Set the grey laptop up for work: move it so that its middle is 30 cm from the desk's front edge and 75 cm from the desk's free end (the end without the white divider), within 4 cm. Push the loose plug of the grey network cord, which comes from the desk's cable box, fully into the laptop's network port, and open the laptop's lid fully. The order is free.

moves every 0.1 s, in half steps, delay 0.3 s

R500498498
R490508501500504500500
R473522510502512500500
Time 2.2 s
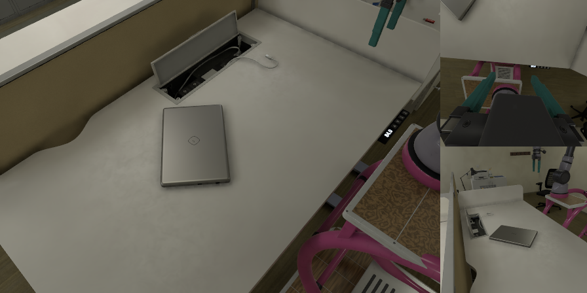C552 R596628433500600500568500573080e660537365

R450540520504522499500
R433554526504528501500
R424562530504532501500
R420564532506534501500
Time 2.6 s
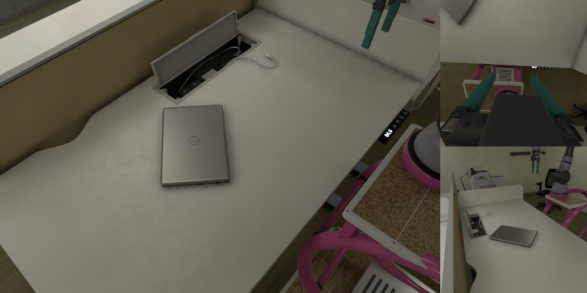C552 R592631435500600501572499569080e657536367

R420566532506534501500
R420566532507534503500
R418566533507536503500
R418564533507536503500
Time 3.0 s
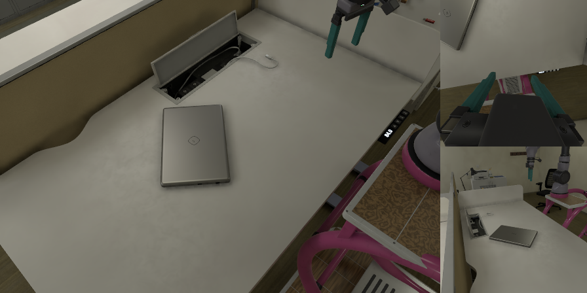C552 R574647443501600504588497547080e637534386

R418566533506534501500
R420566532506534501500
R420566532507536503500
R420564534509536503500
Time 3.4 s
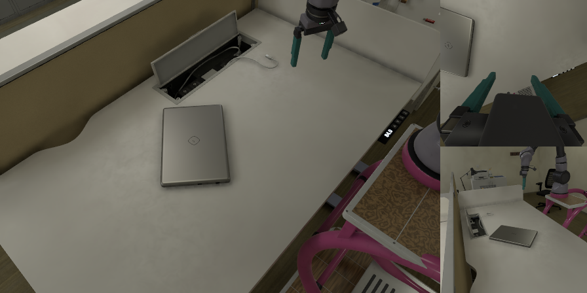C552 R558659449502600507597496526080e623536398

R418564535508534501500
R420564532506534501500
R420564532507534503500
R420566534507534503500
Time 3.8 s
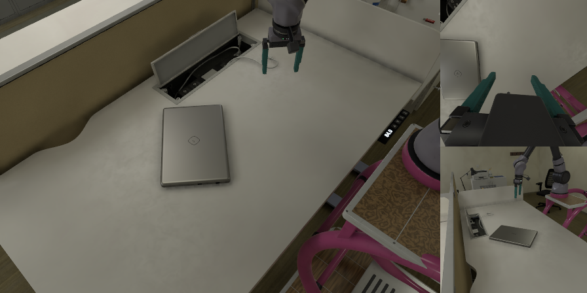C552 R541674457504599511600496500080e603544411

R420566534506534501500
R422564532506534501500
R422564530506534501500
R422564532506534501500
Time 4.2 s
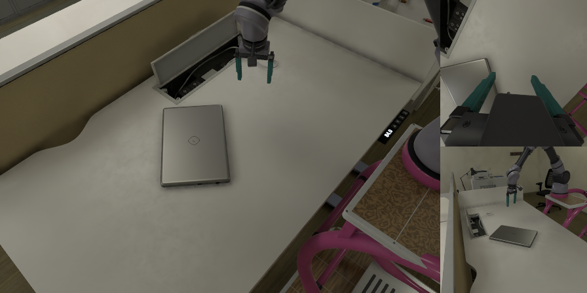C552 R522691465508599513596497471080e577561420

R426566531507534503500
R435568526507534503500
R458562518506528501500
R483552507504520499500
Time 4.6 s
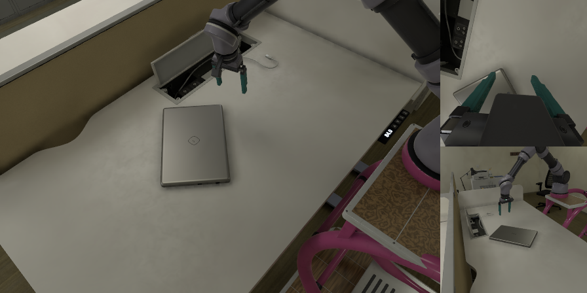C552 R505705472511598515585498447080e560579423

R498530502502510500500
R502510498
R502498498500500502500
hold
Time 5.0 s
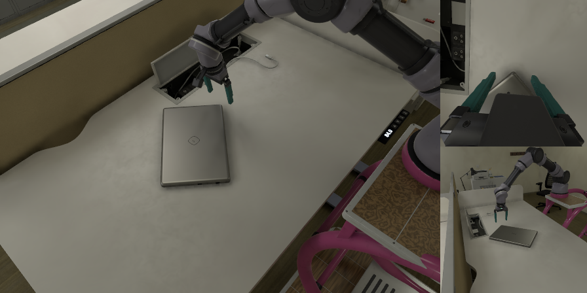C552 R499716475514598515576499435080e552591423

hold
R502512498
R502534500
R499546496
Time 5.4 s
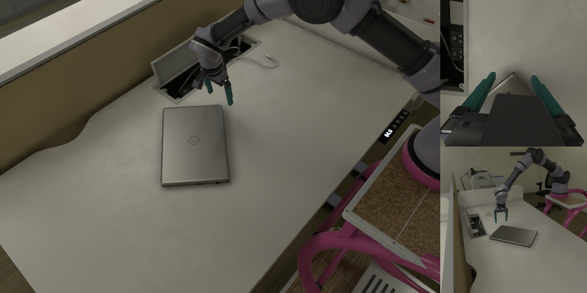C552 R499717475514598515576500434080e552591423

R492544489
R485530482502498500500e488526498
R479512479e489516494
R471500480502494500500
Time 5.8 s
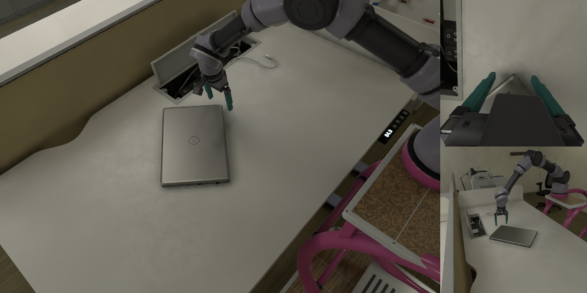C552 R498726474514598515575500434080e549597424

R463496483502488500500
R453496483502482500500
R443496482504480499500
R436498477504476499500
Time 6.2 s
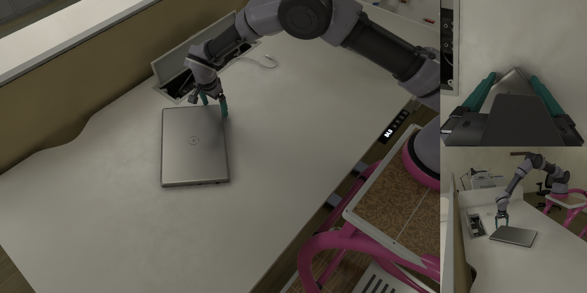C552 R494728471514597517578500437080e547600423

R431498474504474499500
R430498468504474499500
R430498464504474499500
R431498458504472501500
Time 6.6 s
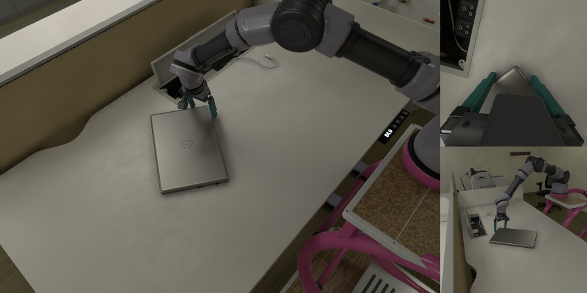C552 R483728469513597522587500451080e543606419

R435498459504472499500
R439498459504472499500
R441498454504472501500
R442498448504472501500
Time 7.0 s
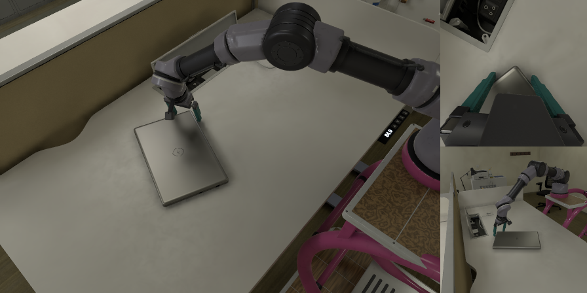C552 R468727462509595528595500469080e539614414

R443498446504472501500
R448498447504474501500
R451498441504472501500
R452498436504472501500
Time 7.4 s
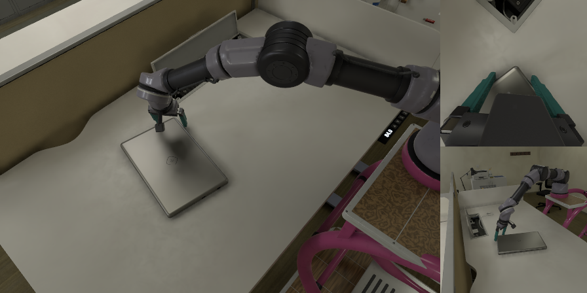C552 R455727453503594534600500491080e535622406

R454500434504472501500
R457500432504472501500
R461500431502472502500
R467500428503472504500
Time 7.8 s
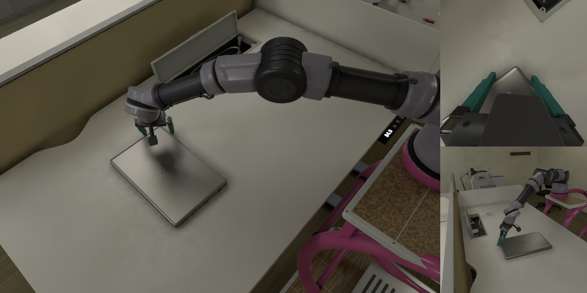C552 R446727443497593538600499509080e533625401

R469500426503472504500
R472498421502472502500
R476500425504472501500
R480500422505472503500
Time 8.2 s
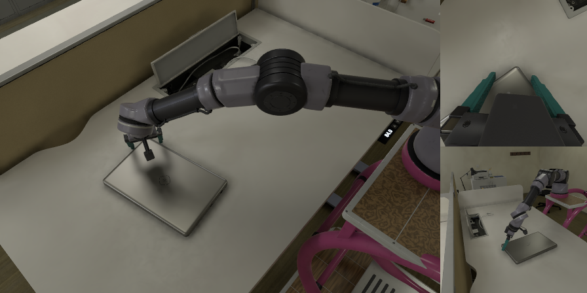C552 R437727429487591540595500531080e532627391

R486502419503472504500
R487502417502472502500e504480471
R491502416502472502500e503480469
R495502416503472504500
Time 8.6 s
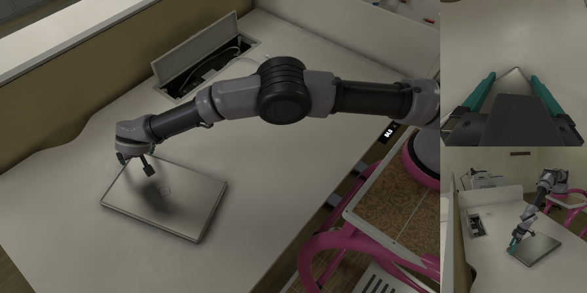C552 R432727417478589541588499548080e532626385

R501502415500472502500
R505504414498472502500
R508504418501472504500
R513504415501472504500
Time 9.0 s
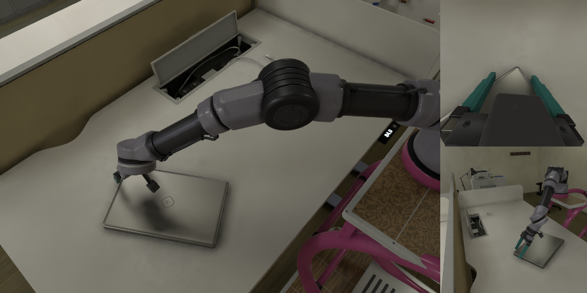C552 R429726402468586539576499565080e533622378

R518504418501474504500
R520504420501474504500
R523504422500474502500
R526504431500476502500
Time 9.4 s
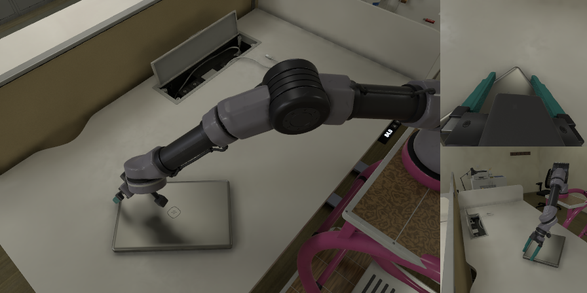C552 R430726385457584533560499580080e536614368

R527504437498480502500
R525504450498484500500
R522504456498486500500
R519504467498490500500
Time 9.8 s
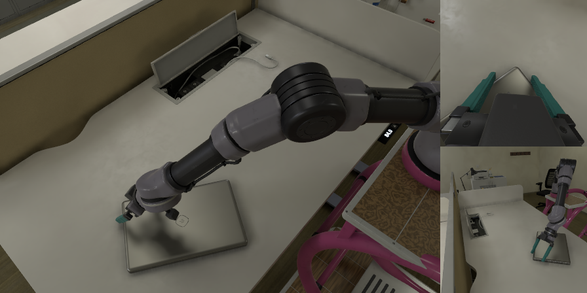C552 R433726373449582526545499589080e538610361

hold
hold
hold
R494488503
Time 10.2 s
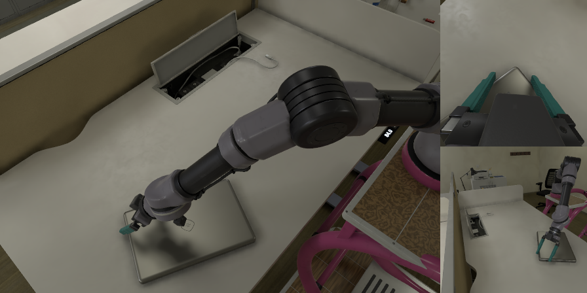C552 R436726366446581522537499593080e541607355

R483470505498500498500
R485446494497492494500
R496436476499482490500
R502448459498474486500
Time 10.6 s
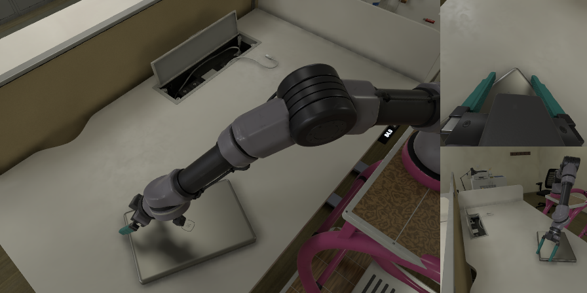C552 R435725366447582522537500593080e540607356

R505474451495470483500
R502486449495468483500
R504490447497466482500
R504494447497466482500
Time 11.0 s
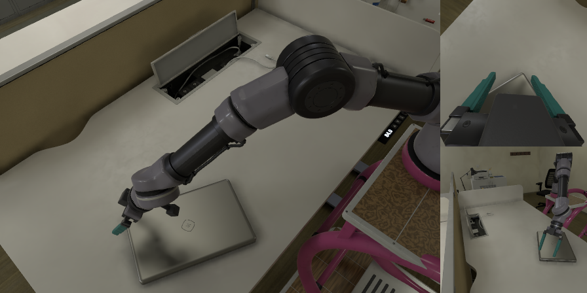C552 R433715360451586513523498597080e540601367

R504500449499466482500
R506504448501466482500
R506506448501466482500
R505508453502468484500
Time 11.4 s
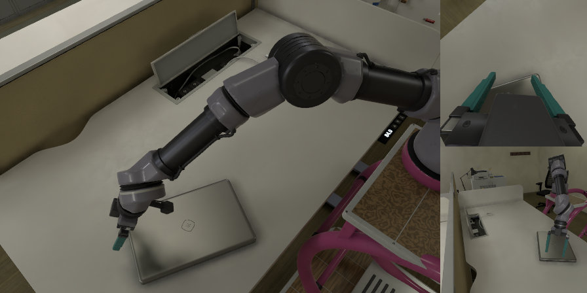C552 R434714347463593499495499600080e537607378

R505510455502470486500
R505506463502476488500
R502504475503484491500
R502500490501492496500
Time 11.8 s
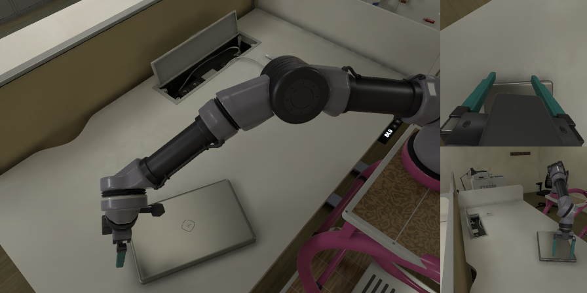C552 R434716337476597493472500596080e534619375

R503498495
hold
hold
hold
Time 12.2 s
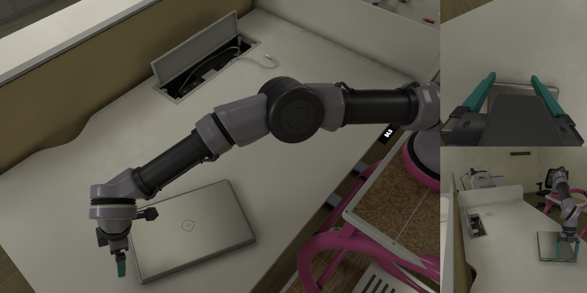C552 R434717334481598493464500593080e533624371

hold
R504494501
hold
R504494501
hold
R502496500
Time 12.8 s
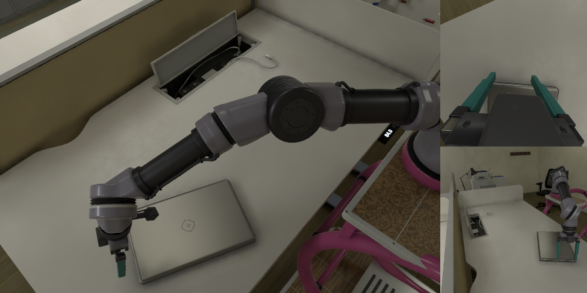C552 R435716334481598493464500593080e533624371

hold
R502508500
R502528500
R504546501
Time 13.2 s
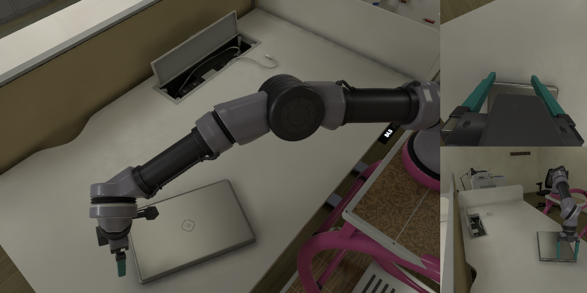C552 R435716334481598493465500594080e533623372

R511548504
R521538507
R529516508500498502500
R535500507500494500500e503462532
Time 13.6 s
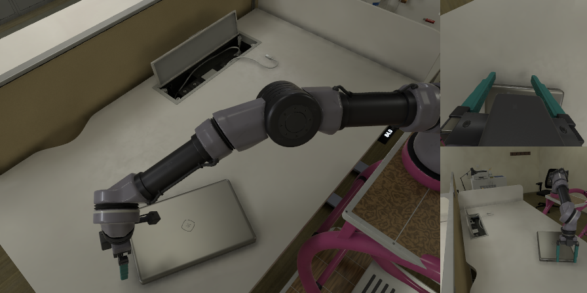C552 R435724334481598493464500593080e533627371

R543496504500492498500
R550498498500488498500
R560498497502484498500
R568500498503482495500
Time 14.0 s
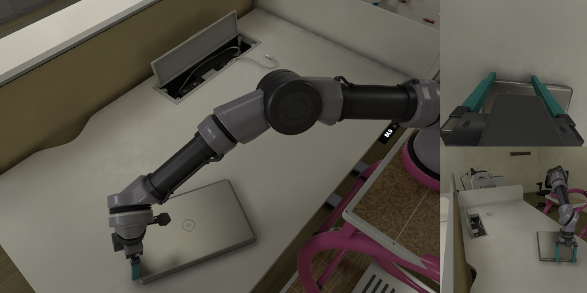C552 R442727335481598492462500592080e533621377

R575500499503480493500
R577500502503480493500
R580500508503480493500
R577502517503482495500
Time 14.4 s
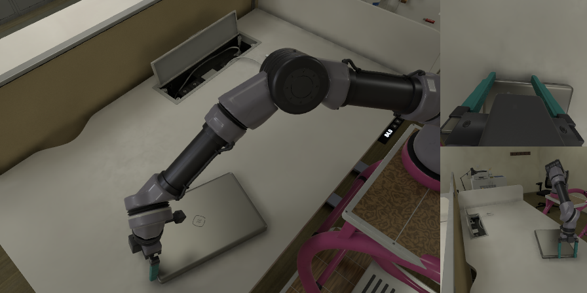C552 R454727334483598490450500587080e535611381

R570502534503486493500
R568502546503490493500
R563502555505492493500
R559500556505492493500
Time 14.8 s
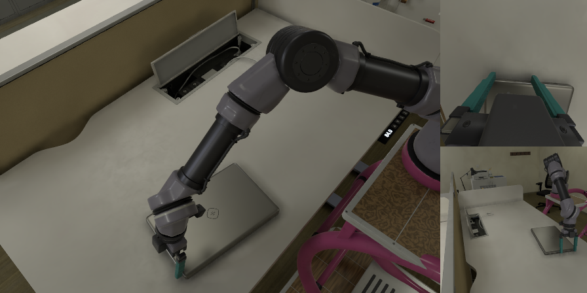C552 R468727336486598490439500579080e538602386

R558502560505492495500
R556500560503492495500
R556502560503492495500e516478542
R554502563505492495500e516480540
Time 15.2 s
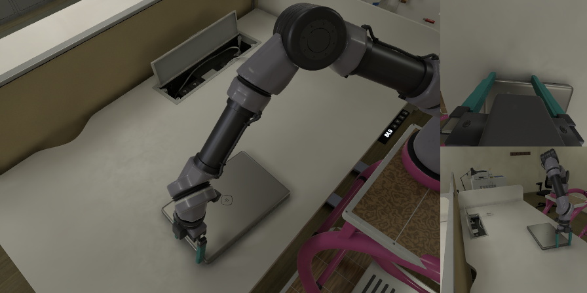C552 R478727345489599491434500575080e541597391

R554502563507492493500
R552502563505492495500
R552502565505492495500
R550502565505492495500
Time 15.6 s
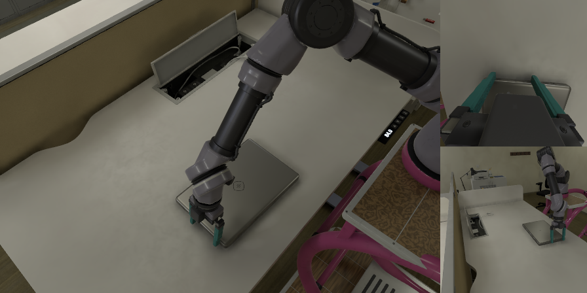C552 R490727357492599492429500570080e546590401

R548502566505490495500
R549500567505490495500
R547500568505492495500
R544502566505492495500
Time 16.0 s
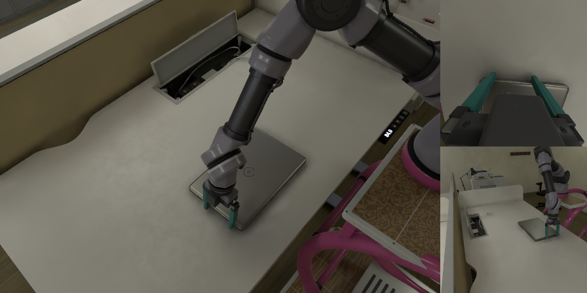C552 R500727369494600493424500565080e550586408

R542502566505490495500
R543500568505490495500
R541500571506492497500
R538500565506492497500
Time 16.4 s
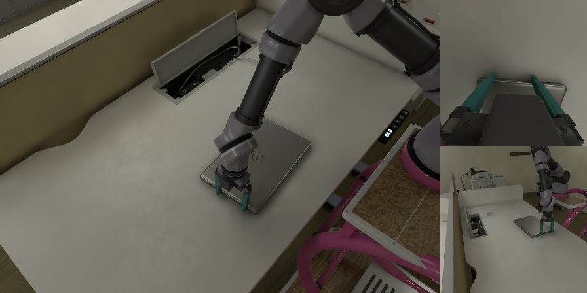C552 R508728382497600496420500560080e554582414

R533500560506492497500
R528498552506492497500
R523498545
R517500534504496497500
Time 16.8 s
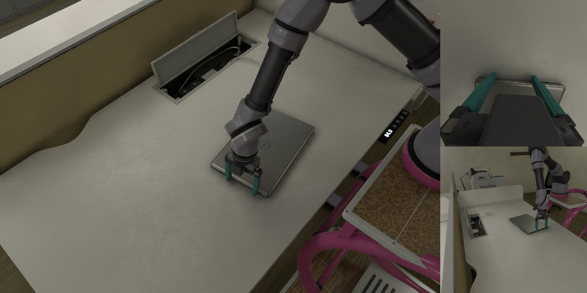C552 R515728393499600497417500556080e557580419

R511500523
R504498512502498500500
hold
R501500504
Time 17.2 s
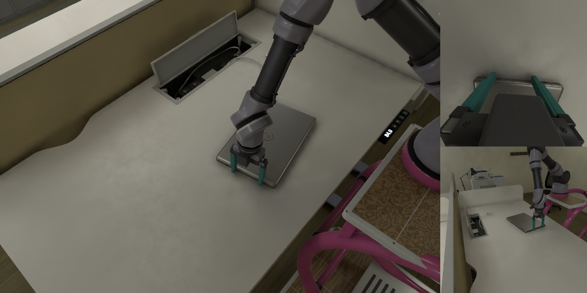C552 R519728400500600499415501553080e560579423

hold
R498492498
R492478487e506492501
R494460485502504500500
R510442497502514500500
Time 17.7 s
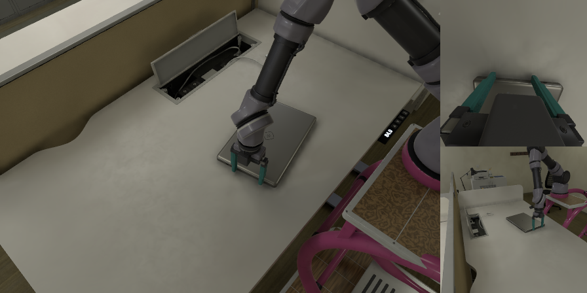C552 R519728400500600499415500553080e560579423

R526442508502524498500
R537464515502532498500
R541484518502538498500
R543490518501538496500
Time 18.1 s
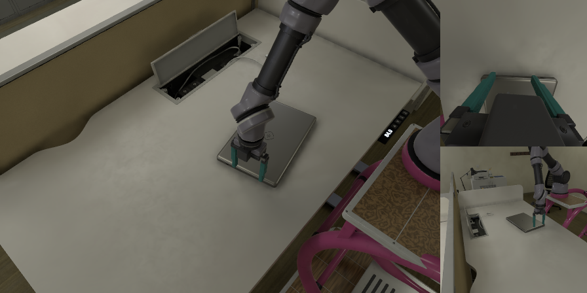C552 R520718399500600501419500558080e564574423

R543492520501538496500
R545492519502538498500
R545492517502538498500
R545494517501538496500
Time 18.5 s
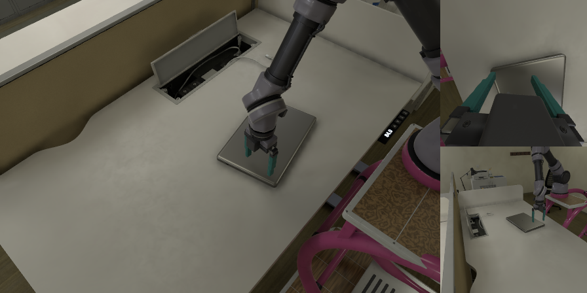C552 R530715404503600501441501581080e571566421

R543496518501538496500
R543496520501538496500
R543496518501538496500
R545498517501538496500
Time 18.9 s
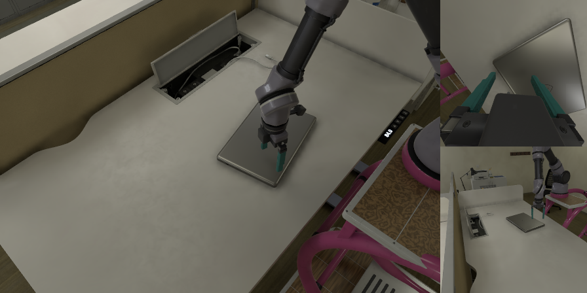C552 R538714407505600501463501593080e574563420

R545500517501538496500
R543502518501536496500
R543502518500538498500
R545502517500538498500
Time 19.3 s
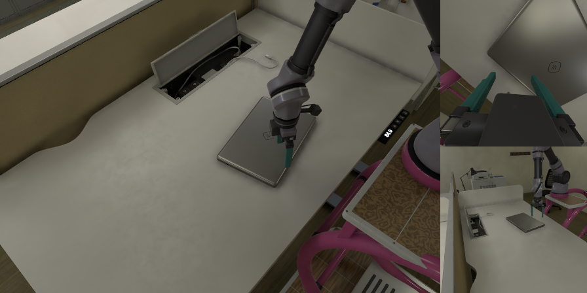C552 R548714412509600500494501600080e578560420

R543504518499538496500
R543504516499538496500
R543504516499538496500
R543504516499536496500
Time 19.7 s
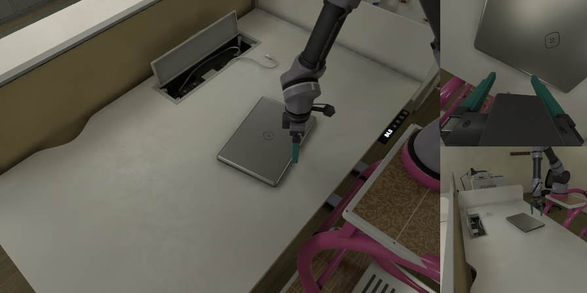C552 R556714415510599497519501598080e580559421

R537504515499530496500
R528502510500522498500
R515500504500514498500
R506498501
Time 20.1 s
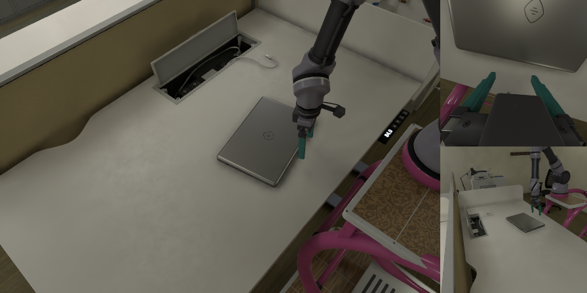C552 R565716419512599494545501589080e583559425

hold
hold
hold
hold
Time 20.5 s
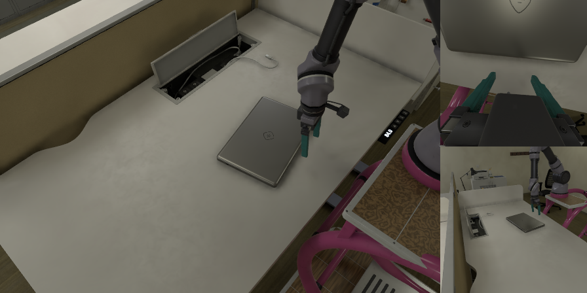C552 R568716420512599492552500585080e584559427

hold
R499500496
hold
R499500496
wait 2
R502520498
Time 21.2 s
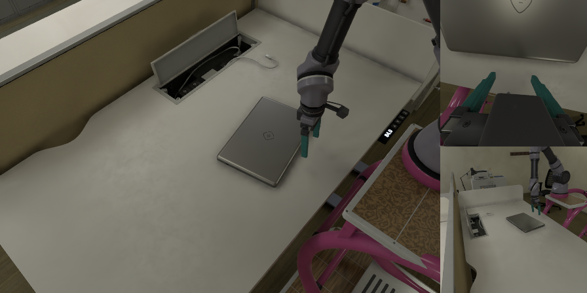C552 R568716420512599492552500585080e584559426

R500540500
R494550503
R491546505
R483528509
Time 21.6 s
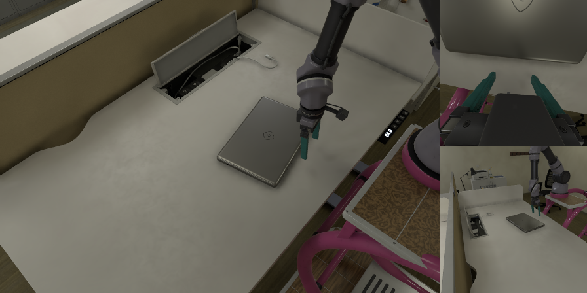C552 R568721420512599492552500585080e579563427

R476508514
R473498520
R469498523
R469498523502502502500
